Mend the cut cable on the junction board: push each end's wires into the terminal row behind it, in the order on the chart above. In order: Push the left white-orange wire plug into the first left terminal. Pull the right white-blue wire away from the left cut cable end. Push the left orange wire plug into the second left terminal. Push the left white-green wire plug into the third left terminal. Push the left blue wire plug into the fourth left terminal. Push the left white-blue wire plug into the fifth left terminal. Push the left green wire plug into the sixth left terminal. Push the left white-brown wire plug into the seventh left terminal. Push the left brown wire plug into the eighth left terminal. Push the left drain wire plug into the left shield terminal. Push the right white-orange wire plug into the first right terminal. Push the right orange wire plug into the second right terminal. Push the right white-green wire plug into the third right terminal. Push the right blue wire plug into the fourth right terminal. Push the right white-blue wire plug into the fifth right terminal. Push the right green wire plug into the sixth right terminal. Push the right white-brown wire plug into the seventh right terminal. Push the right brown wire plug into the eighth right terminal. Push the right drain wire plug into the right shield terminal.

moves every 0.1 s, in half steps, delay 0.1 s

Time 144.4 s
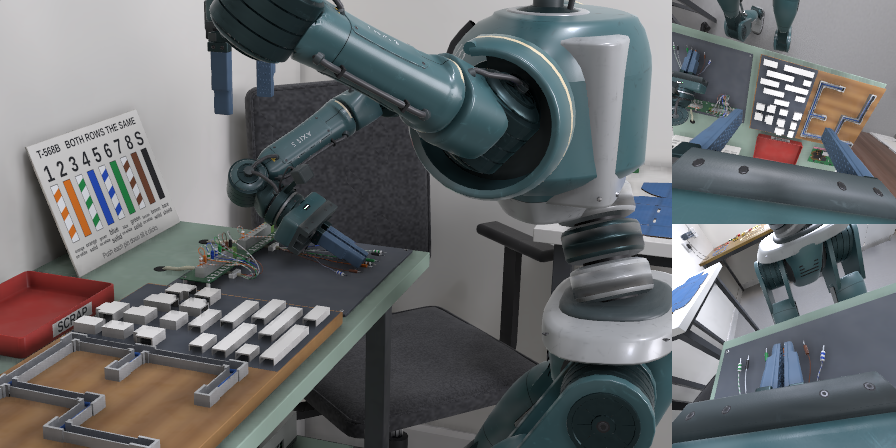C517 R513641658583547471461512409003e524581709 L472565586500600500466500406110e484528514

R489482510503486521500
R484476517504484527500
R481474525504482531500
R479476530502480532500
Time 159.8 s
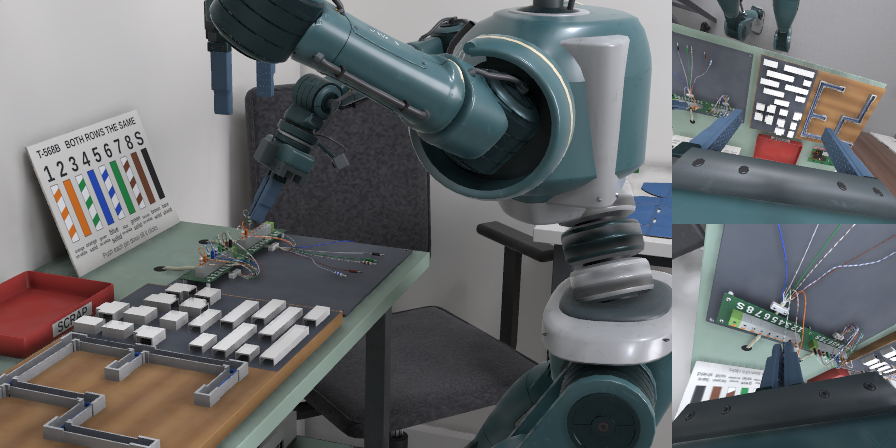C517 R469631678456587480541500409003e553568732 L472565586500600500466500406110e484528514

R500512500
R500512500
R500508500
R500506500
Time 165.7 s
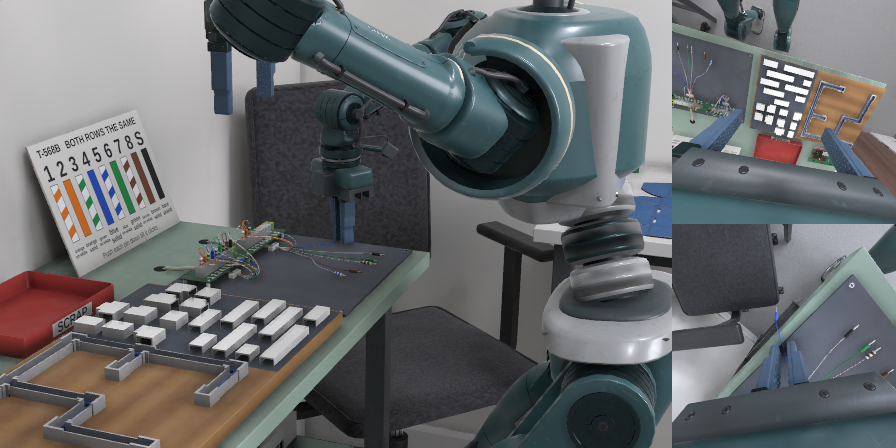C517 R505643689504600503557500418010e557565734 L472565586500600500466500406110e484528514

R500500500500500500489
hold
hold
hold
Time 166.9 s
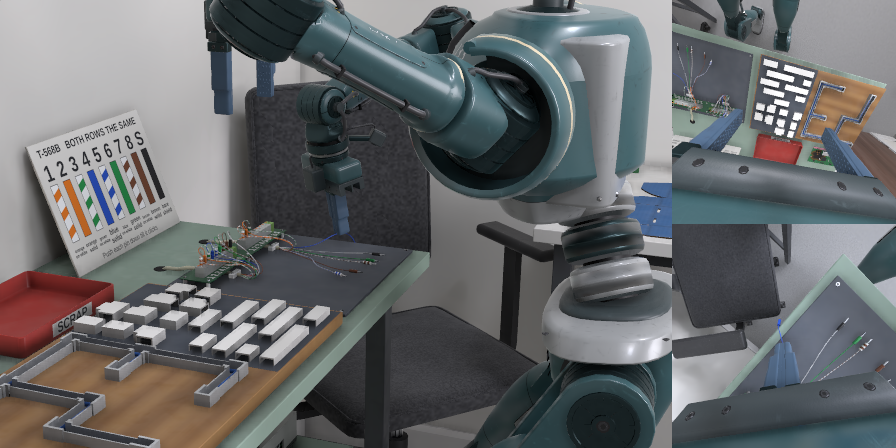C517 R504638688519598511553499415000e549563730 L472565586500600500466500406110e484528514

R503482483510522480500
R504488480509528482500
R507494479506530486500
R507500479504530489500
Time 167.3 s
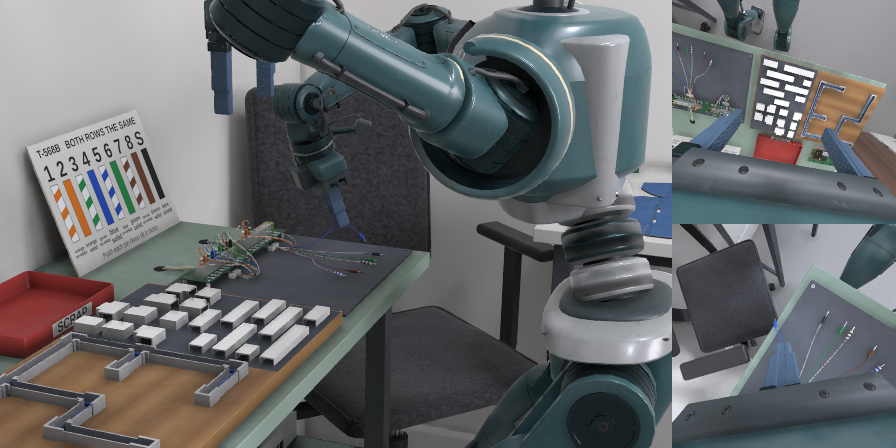C517 R505634684535593514538500407000e540562725 L472565586500600500466500406110e484528514

R507506479503530492500
R506512477502532495500e490504494
R504518480500528500500
R500520487499520503500
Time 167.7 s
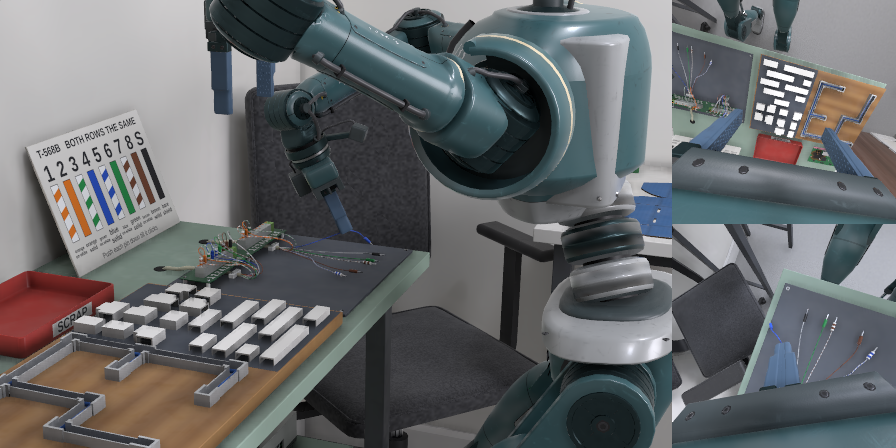C517 R506636680542591507516500401000e537563723 L472565586500600500466500406110e484528514

R498520492498510505500
R496518495498504505500
R495516498500500504500
R496512500500500504500
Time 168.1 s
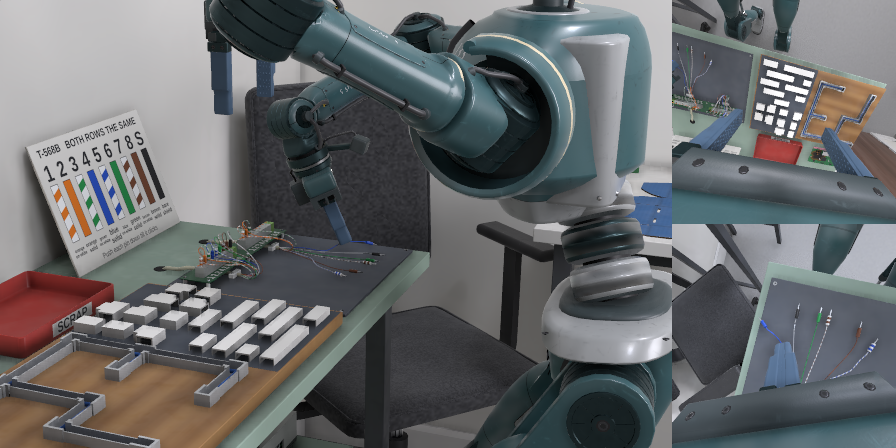C517 R506640678539592504509500400000e537565724 L472565586500600500466500406110e484528514

R497510499
hold
hold
hold
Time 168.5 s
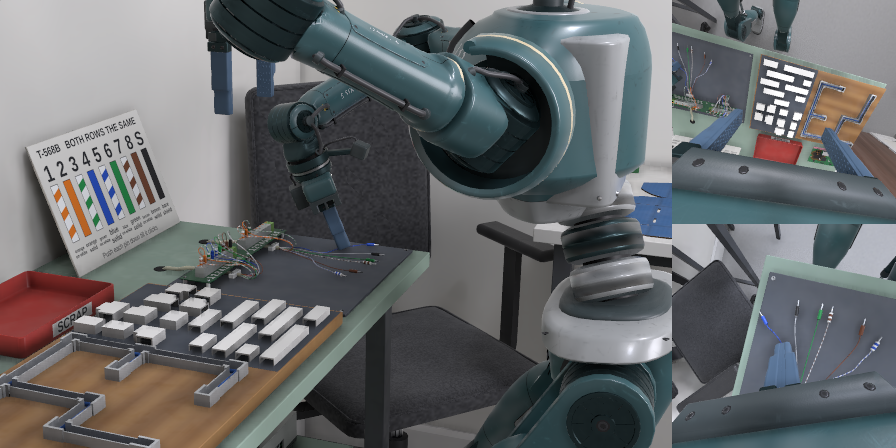C517 R506642678538592504509500400000e537566724 L472565586500600500466500406110e484528514

hold
hold
hold
hold
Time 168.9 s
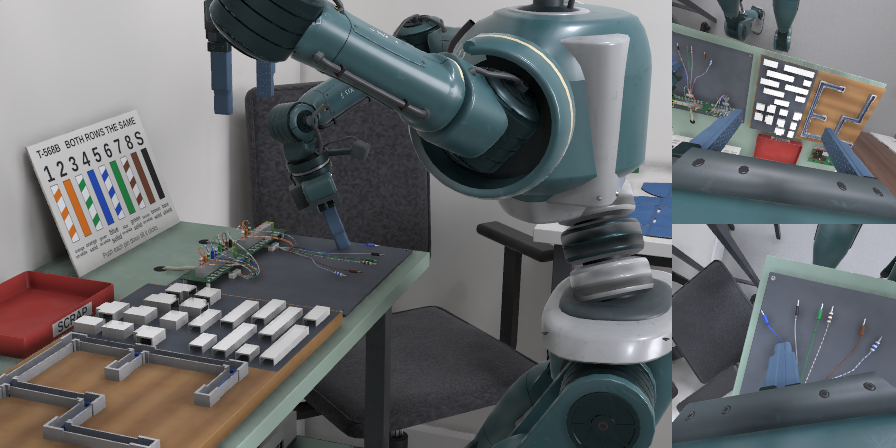C517 R505642678538593504509500400000e537566724 L472565586500600500466500406110e484528514

hold
hold
hold
hold
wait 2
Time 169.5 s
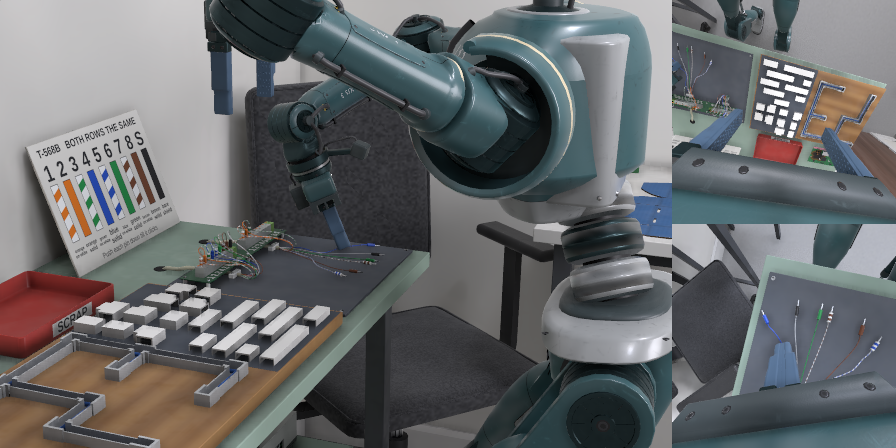C517 R505642678538593504510500400000e537566723 L472565586500600500466500406110e484528514

hold
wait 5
R499502498499500503500
R496502497499500512500
R495502494498500519500
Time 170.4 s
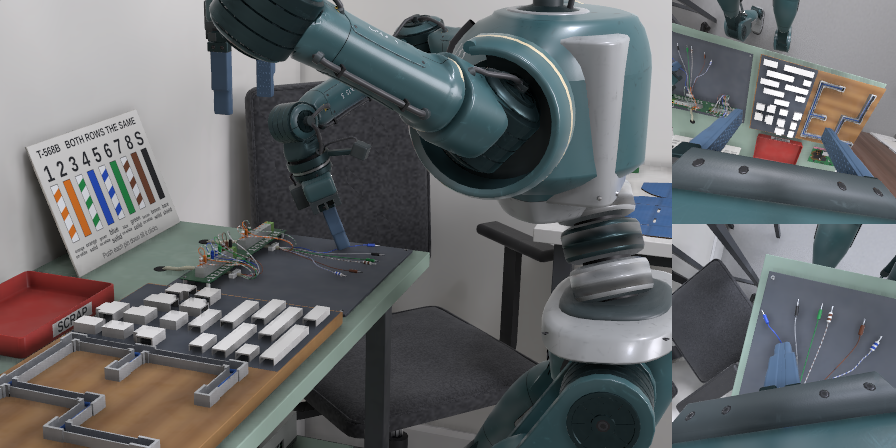C517 R505642678536593503510500400000e537566724 L472565586500600500466500406110e484528514

R495500494499500521500
R494500492498500519500
R496502495498500514500
R496502497500500509511
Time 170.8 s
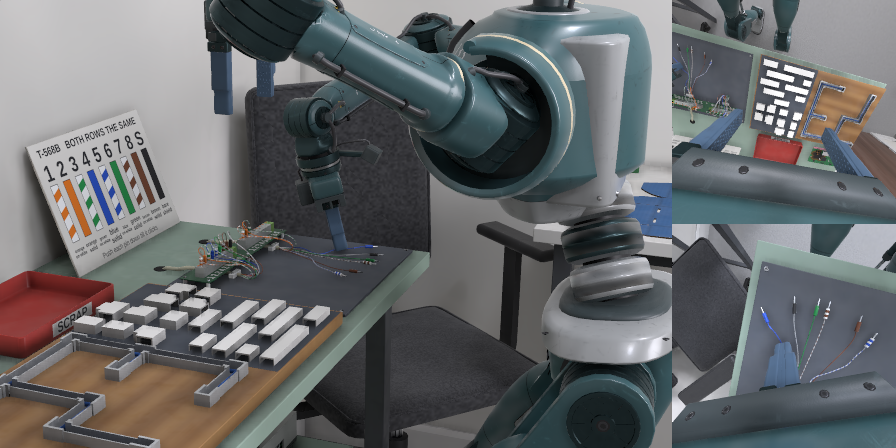C517 R504642676523597502510500400000e541566726 L472565586500600500466500406110e484528514

hold
hold
hold
hold
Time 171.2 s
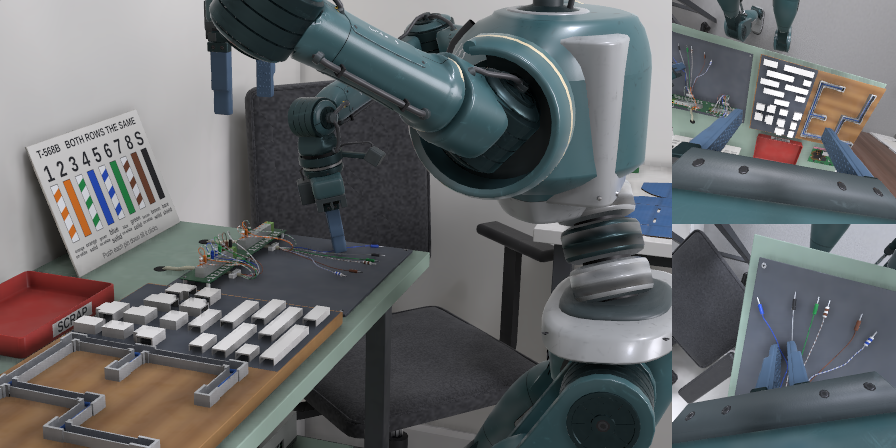C517 R504642676521598502509500400011e542566727 L472565586500600500466500406110e484528514

hold
hold
hold
hold
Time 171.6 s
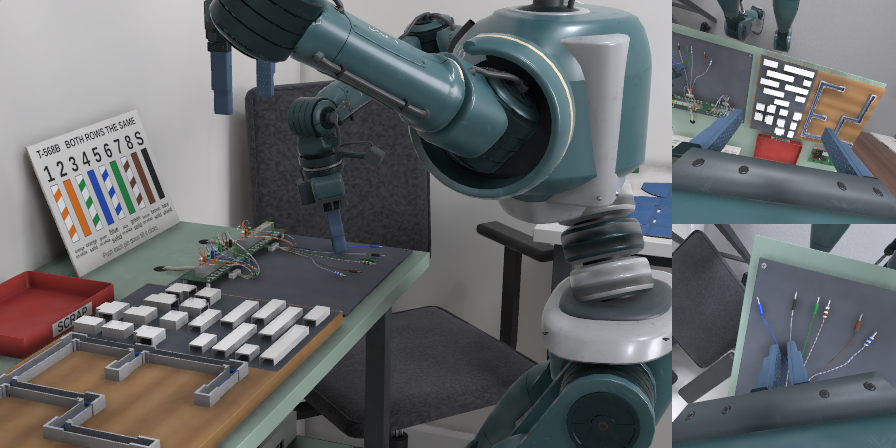C517 R504642676521598502509500400011e542566727 L472565586500600500466500406110e484528514

hold
R500492500499500498500
R500482500500500496500
R501480502500500487500
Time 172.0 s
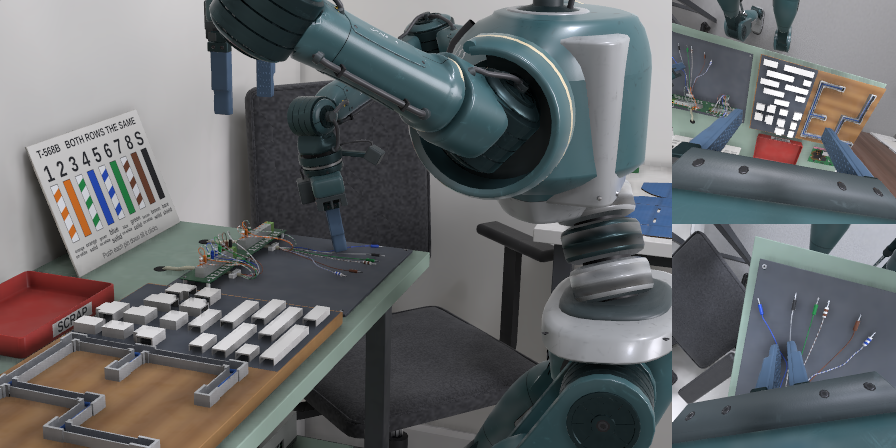C517 R504641676522598502510500400011e542565727 L472565586500600500466500406110e484528514

R502484504502500477500
R505488506503500470500
R505490506504500462500
R508494507503500461500
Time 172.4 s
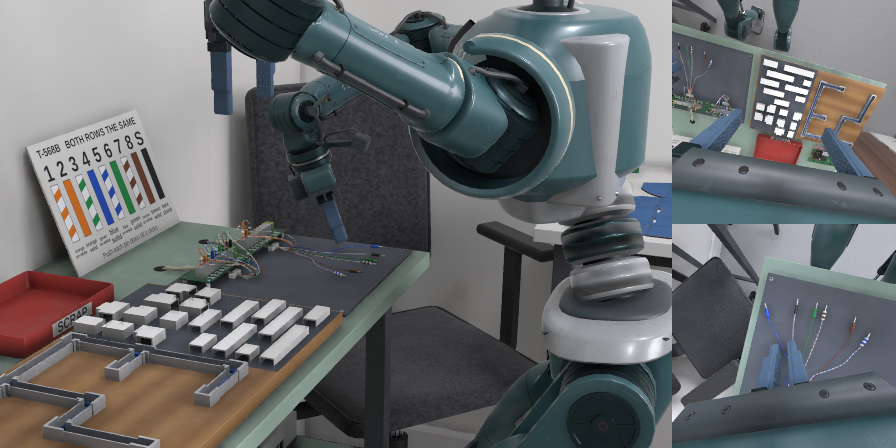C517 R505638677538592503509500400011e538565724 L472565586500600500466500406110e484528514

R508496507503498461500
R511498508503498461500
R511498508505500460500e460510464
R509498509506500462500e458506460
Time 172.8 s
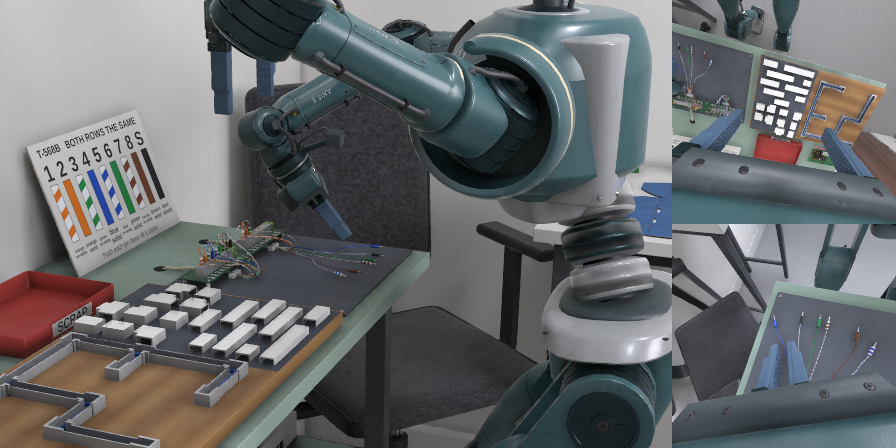C517 R506637679563578506510499401011e530567717 L472565586500600500466500406110e484528514

R506500508504500462500e463508460
R505502506503500470500e473510467
R505504506502500477500
R504504505502500486500
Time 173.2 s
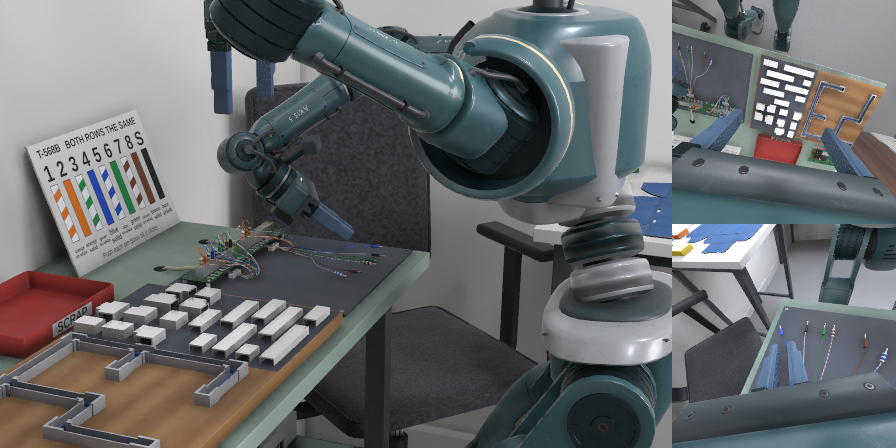C517 R508637680580560508510500400011e522569710 L472565586500600500466500406110e484528514

R503502501501500493500
R500500500
R500500500
hold
hold
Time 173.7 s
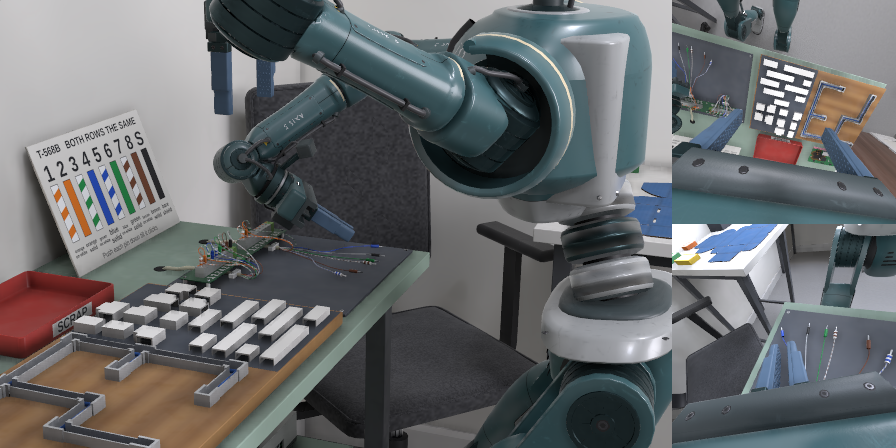C517 R508637681583556508510500400011e521571708 L472565586500600500466500406110e484528514

R514502502499500498500
R529506504501500497500
R538508504500500496500
R538510506500500496500
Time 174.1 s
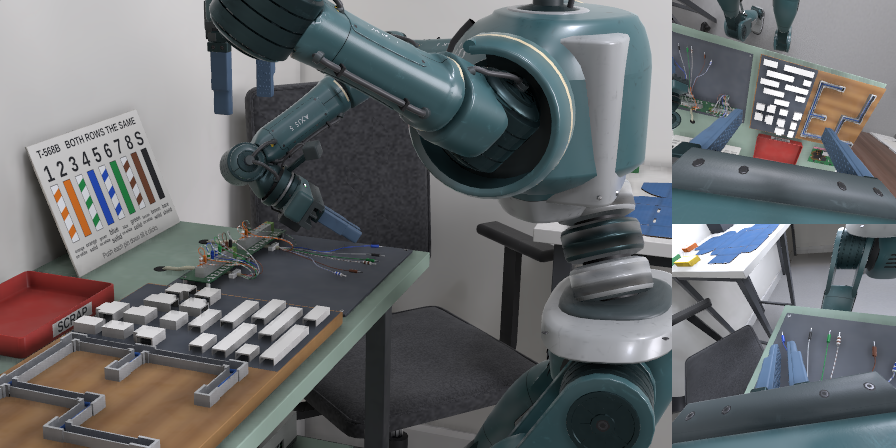C517 R512638681583555508510500400011e522571709 L472565586500600500466500406110e484528514

R530512503500500496500
R520512504
R510510502
R505508502
